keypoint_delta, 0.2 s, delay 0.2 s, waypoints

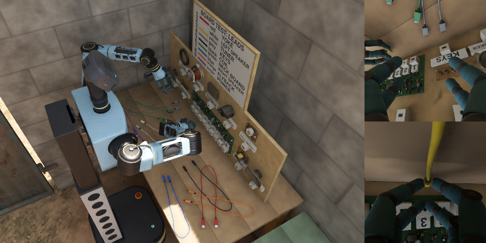R 53 1286 1107, 64 54 55, -66 0 75, 8, tips 18 -8 131, 19 16 131, -19 6 131, -19 -7 130. L -79 1122 1267, 47 88 -2, 4 0 100, 65, tips 19 41 131, 19 -40 131, -19 -41 131, -19 41 131. Base. Camera 1318, 0 75 66, 100 0 0

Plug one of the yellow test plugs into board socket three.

R499480500496497506506497495t500503499i500493498m500497499r500503499 L500499498498501503500502503t500500500i500500500r500500500 B500500500
